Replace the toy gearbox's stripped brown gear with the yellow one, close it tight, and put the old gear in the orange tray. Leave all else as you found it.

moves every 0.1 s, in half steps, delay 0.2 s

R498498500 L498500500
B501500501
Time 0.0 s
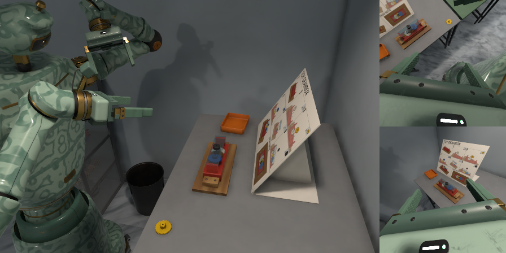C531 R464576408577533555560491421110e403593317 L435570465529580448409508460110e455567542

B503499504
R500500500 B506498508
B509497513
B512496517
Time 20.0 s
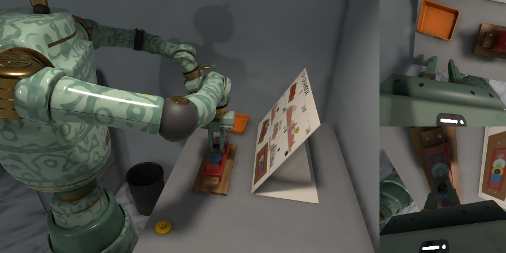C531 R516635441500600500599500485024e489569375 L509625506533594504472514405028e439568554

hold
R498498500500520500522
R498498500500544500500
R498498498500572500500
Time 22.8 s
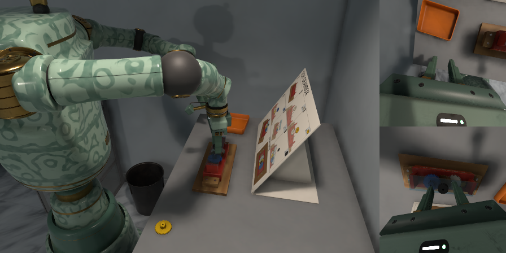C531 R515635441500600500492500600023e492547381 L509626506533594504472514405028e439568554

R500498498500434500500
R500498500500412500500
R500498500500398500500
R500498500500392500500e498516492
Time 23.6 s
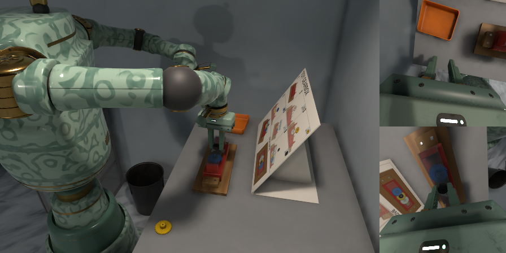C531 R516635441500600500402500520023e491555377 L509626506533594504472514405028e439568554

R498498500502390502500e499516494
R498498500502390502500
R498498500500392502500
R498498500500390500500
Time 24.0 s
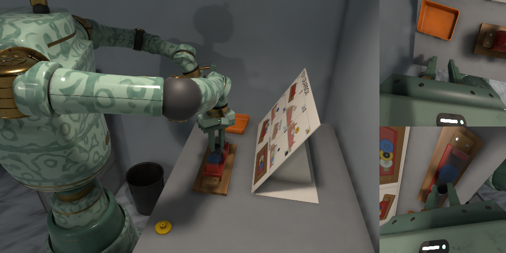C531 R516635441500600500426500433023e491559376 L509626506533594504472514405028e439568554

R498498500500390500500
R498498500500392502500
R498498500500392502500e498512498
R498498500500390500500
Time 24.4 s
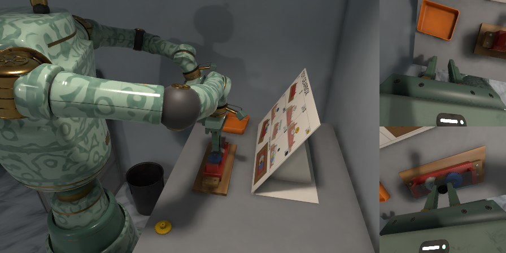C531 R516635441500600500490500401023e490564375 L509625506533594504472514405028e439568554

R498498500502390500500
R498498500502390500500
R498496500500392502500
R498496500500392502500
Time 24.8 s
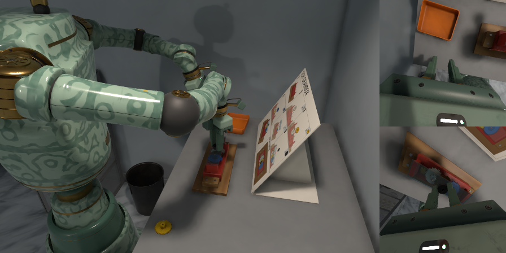C531 R516635441500600500567500426023e489567375 L509626506533594504472514405028e439568554

R498496500502398500500e498508498
R498498500502436500500
hold
hold
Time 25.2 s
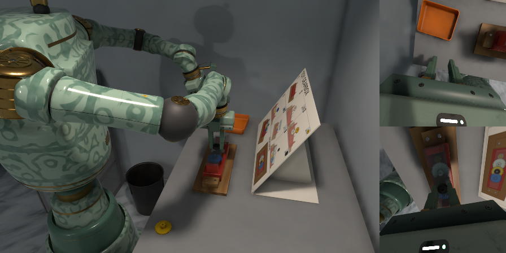C531 R516635441500600500599500485023e489569375 L509625506533594504472514405028e439568554

hold
R498498500500520502522
R498498500500542502500
R498498500500572500500
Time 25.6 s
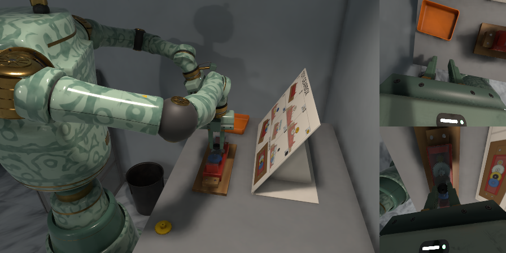C531 R516635441500600500598500480023e489569375 L509626506533594504472514405028e439568554

R500498498500598500500
R500498498500608500500
R500500498500608500500
R498498500500608500500e507478503
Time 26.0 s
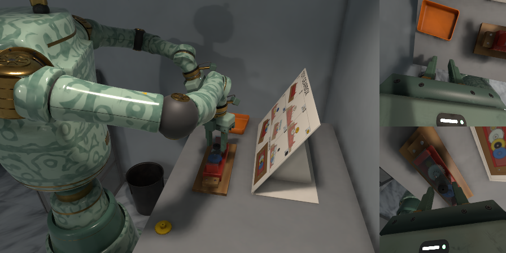C531 R516635441500600500564500424045e489567375 L509626506533594504472514405028e439568554

R498498500498610500500
R500498500498610500500
R500500498500608500500
R500498498500608500500
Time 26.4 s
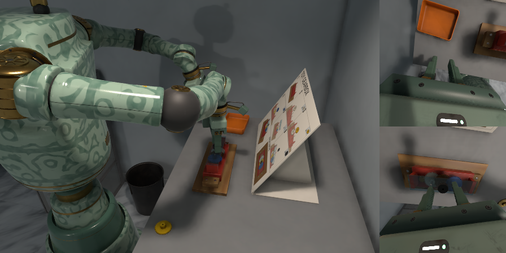C531 R516635441500600500476500403045e490563375 L509626506533594504472514405028e439568554

R498500498498608500500
R498498500498610500500
R500498500500610498500e503476507
R500498500500608498500
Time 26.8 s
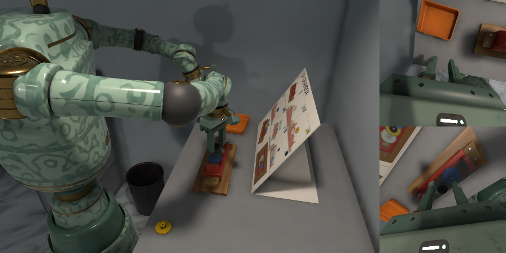C531 R515635441500600500412500452045e491560376 L509626506533594504472514405028e439568554

R498498500500608500500
R498500500500610500500
R500500500500610500500
R500498498500608500500e502474510
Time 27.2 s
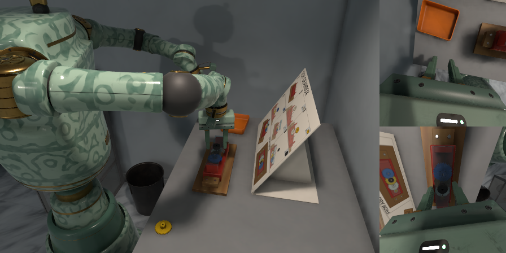C531 R515635441500600500403500523045e491555377 L509626506533594504472514405028e439568554

R500498498500608500500
R498498500500608500500
R498500500500604500500
R500498498500582500500
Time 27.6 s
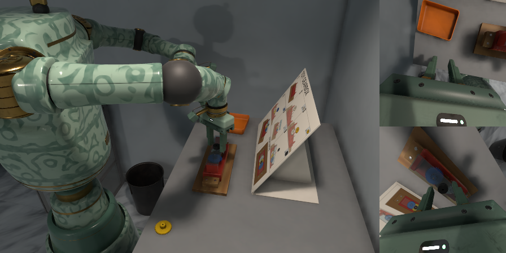C531 R515635441500600500451500587045e492550379 L509625506533594504472514405028e439568554

R500498498500554500460
R498498500500520500460
R498500500500490500460
R500500498500460500500
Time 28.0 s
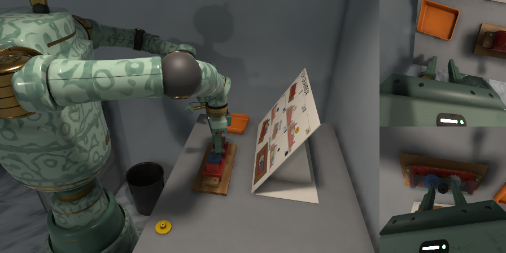C531 R515635441500600500490500600024e492548381 L509626506533594504472514405028e439568554

R500500498500434500500e501508496
R500500500500412500500
R498500500500398502500
R498500500500392502500
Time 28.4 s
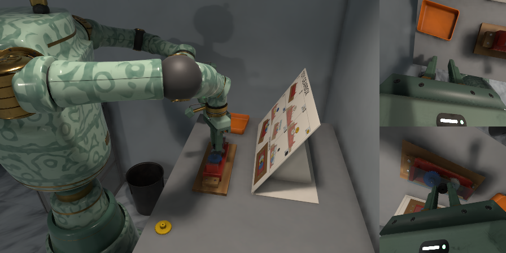C531 R515635441500600500448500586024e492550379 L509626506533594504472514405028e439568554

R498498500500390500500
R498498500500392500500
R498498500500392502500e497516494
R498498500500390502500
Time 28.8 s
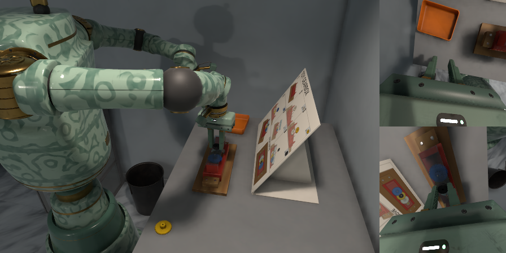C531 R516635441500600500402500520024e492555377 L509626506533594504472514405028e439568554

R498498500500390502500
R498498500500392502500
R498498500500392502500
R498498500500390502500e497514496
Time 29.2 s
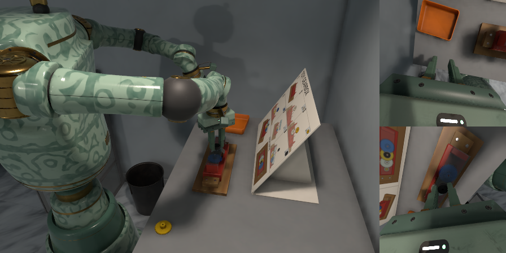C531 R516635441500600500419500441024e491559376 L509626506533594504472514405028e439568554

R498498500500390502500
R498498500500390502500
R498498500500392502500
R498498500500392502500
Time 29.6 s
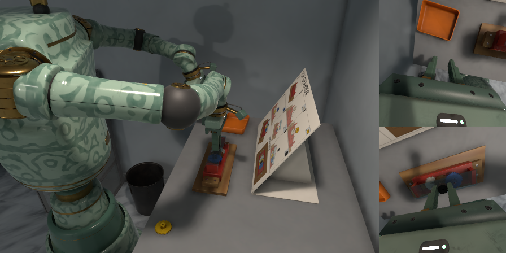C531 R516635441500600500490500400024e490563375 L509626506533594504472514405028e439568554

R498498500502390500500
R498498500502390500500e497510496
R498498500500392502500
R498498500500392502500
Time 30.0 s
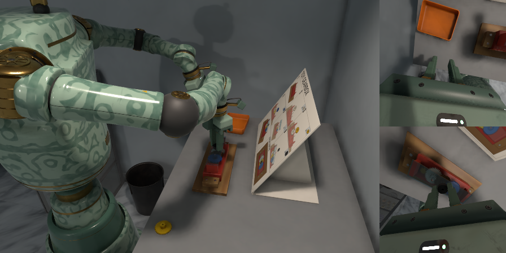C531 R516635441500600500567499426024e489567375 L509625506533594504472514405028e439568554

R498498500502398502500
R498498500502436502500
hold
hold
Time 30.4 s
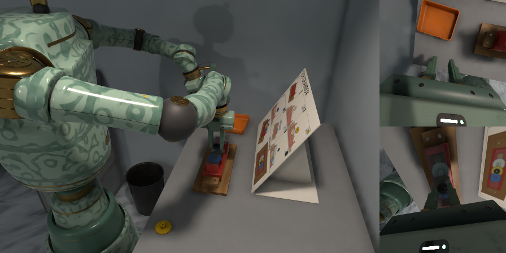C531 R516635441500600500599500485024e488570375 L509626506533594504472514405028e439568554

R498498500500500500500
hold
R498498500500504502522
R498498500500520500500
R500498500500540500500
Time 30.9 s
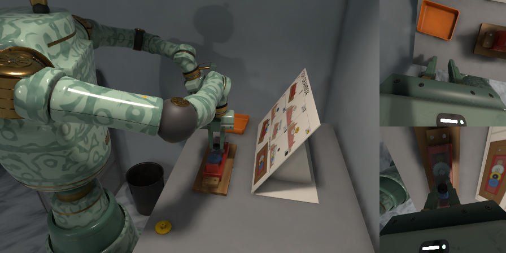C531 R515635441500600500599500485038e488570375 L509626506533594504472514405028e439568554

R500500498500570500500
R500500498500596500500
R500498498500608500500e506480501
R500498500500610500500
